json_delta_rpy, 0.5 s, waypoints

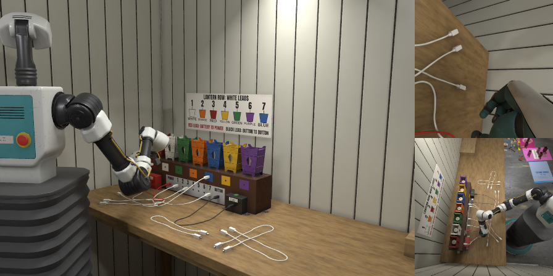R 531 -219 116, 60 12 -79, -25 97 -5, 10, tips 15 29 125, 15 65 125, 7 43 74, -10 40 66, -21 39 59. Base. Camera -1153 -689 530, 99 8 -14, 8 -100 0

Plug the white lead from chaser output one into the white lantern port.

{"arm": {"position": {"x": -8.0, "y": 75.7, "z": -62.5}, "rotation": {"roll": 2.8, "pitch": -0.9, "yaw": 25.2}, "thumb": {"thumb_x": -0.1, "thumb_y": 0.0, "thumb_z": 0.0}, "index": {"index_x": -0.1, "index_y": -0.3, "index_z": 0.6}, "middle": {"middle_x": -0.1, "middle_y": 0.1, "middle_z": 0.2}, "little": {"little_x": 0.4, "little_y": -0.2, "little_z": 0.2}}}
